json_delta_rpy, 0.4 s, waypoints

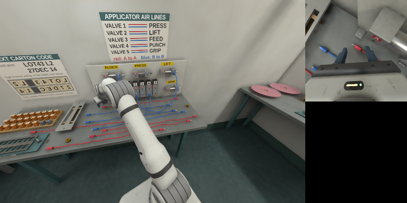R 813 151 52, 46 17 -87, 33 -94 -1, 57. Base. Head -29 37. Camera 0 108 601, 70 -39 -60, -49 -87 0

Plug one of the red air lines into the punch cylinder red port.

{"arm": {"position": {"x": 6.9, "y": -3.6, "z": -28.5}, "rotation": {"roll": 0.0, "pitch": -0.1, "yaw": 0.0}, "grip": 0.42}, "base": {"forward": -0.2, "left": 0.0, "turn_left": 0.0}}
